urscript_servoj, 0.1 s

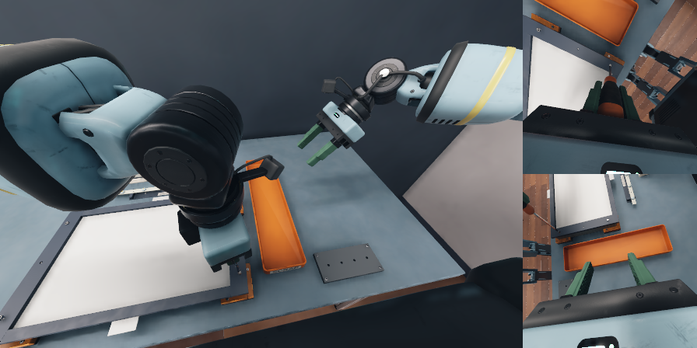R joints 141 53 -116 97 -41 60 118, 516 -195 215, 1 64 -77, 100 0 1, 62. L joints 133 17 -88 123 109 -86 29, 311 17 202, 1 0 -100, -97 -22 -1, 29. Torso joints 430. Base. Head -10 45. Camera 182 -14 492, 70 -13 -70, -18 -98 0
servoj([2.4528, 0.9292, -2.0284, 1.6991, -0.7104, 1.0498, 2.0627]) # right
rq_move(110) # right
servoj([2.3236, 0.2959, -1.5398, 2.1498, 1.9005, -1.5060, 0.5038]) # left
rq_move(188) # left
set_torso([0.430])
set_base([0.000, 0.000, 0.0000])
set_head([-0.1780, 0.7802])

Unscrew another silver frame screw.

servoj([2.4569, 0.9299, -2.0272, 1.6999, -0.7101, 1.0517, 2.0647]) # right
servoj([2.2772, 0.2907, -1.4968, 2.1440, 1.8751, -1.5592, -0.0070]) # left
rq_move(255) # left
set_torso([0.429])
set_base([0.000, 0.000, 0.0004])
